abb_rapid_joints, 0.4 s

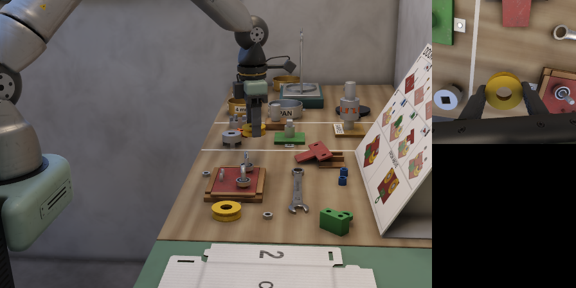R joints 35 44 -22 93 21 47 9, 402 -436 81, 0 0 -100, -97 -26 0, 54. Torso joints 525. Camera -811 -531 459, 94 14 -32, 14 -99 -4
MoveAbsJ [35.1,44.2,-21.8,92.5,20.8,47.0,9.3], vmax, fine, tool0;
g_MoveTo 54.1;
Set_torso [524.6];

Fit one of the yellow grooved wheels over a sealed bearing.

MoveAbsJ [39.6,36.9,-22.6,103.9,19.8,43.0,2.1], vmax, fine, tool0;
g_MoveTo 44.1;
